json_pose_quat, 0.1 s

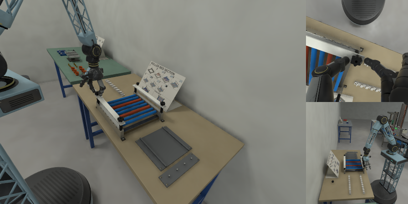R 504 -86 1001, 0 -1 -100, 6 100 -1, 42, tips 0 -34 176, 30 124 157, 0 31 178, -30 124 158. Base. Camera -107 -816 1519, 76 37 -53, 49 -87 10
{"arm": {"position": [0.504, -0.086, 1.001], "rotation": [0.000, -0.030, -1.000, 0.004], "gripper": 0.042, "thumb": [0.000, -0.034, 0.176], "index": [0.030, 0.124, 0.157], "middle": [0.000, 0.031, 0.178], "ring": [-0.030, 0.124, 0.158]}, "base": [0.000, 0.000, 0.000]}

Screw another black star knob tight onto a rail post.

{"arm": {"position": [0.504, -0.085, 1.001], "rotation": [0.001, 0.179, -0.984, 0.000], "gripper": 0.039, "thumb": [0.000, -0.031, 0.176], "middle": [0.000, 0.028, 0.178], "ring": [-0.030, 0.125, 0.157]}}
